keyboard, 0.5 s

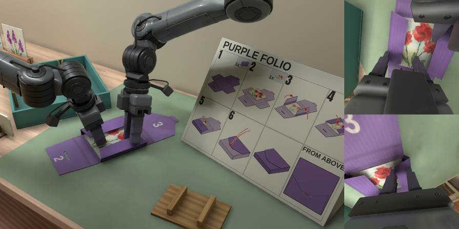R -106 581 784, -12 94 -33, 52 -23 -82, 28. L -210 586 813, 9 94 32, 50 24 -83, 63. Base. Camera 1393, 0 54 84, 100 0 0

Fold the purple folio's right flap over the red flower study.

R> a6 r4 w9 i8 j5 z31
